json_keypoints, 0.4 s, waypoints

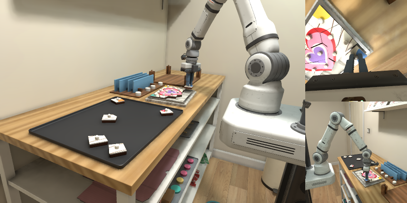R 422 -270 946, 0 0 -100, -56 -83 -1, 11. Base. Camera 107 847 1200, 42 -85 -31, -89 -45 4
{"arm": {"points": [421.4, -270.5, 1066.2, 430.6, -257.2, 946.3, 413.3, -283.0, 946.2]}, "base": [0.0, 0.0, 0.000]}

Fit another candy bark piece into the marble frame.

{"arm": {"points": [421.4, -270.4, 1048.2, 427.5, -261.8, 928.3, 416.3, -278.4, 928.2]}, "base": [0.2, 0.0, 0.000]}
